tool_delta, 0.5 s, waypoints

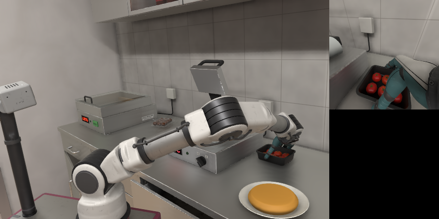R 424 517 1120, -32 86 40, 76 -2 65, 96, tips 15 -16 121, 21 106 124, 4 105 125, -12 105 122. Camera 551, -2 25 97, 100 9 0

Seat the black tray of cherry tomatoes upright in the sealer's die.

R500500500500500500491t500505503i500498501m500495501r500494500
